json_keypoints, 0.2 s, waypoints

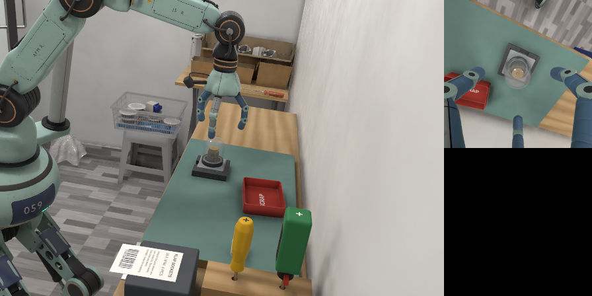R 471 243 161, 1 0 -100, -28 96 0, 110, tips 0 -63 147, 54 31 147, -55 31 147. Base. Camera 980 -694 606, -42 80 -43, 85 51 12
{"arm": {"points": [469.7, 242.8, 280.9, 488.9, 180.4, 161.3, 452.1, 304.6, 160.7], "thumb": [0.0, -63.1, 146.6], "index": [53.9, 31.0, 146.5], "middle": [-54.6, 31.4, 146.8]}, "base": [0.0, 0.0, 0.000]}

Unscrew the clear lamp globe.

{"arm": {"points": [468.5, 241.8, 281.2, 459.4, 178.4, 160.9, 479.6, 305.8, 161.4], "thumb": [0.0, -63.2, 146.6], "index": [54.3, 31.7, 146.6], "middle": [-54.2, 31.7, 146.6]}, "base": [-0.6, -0.2, 0.000]}
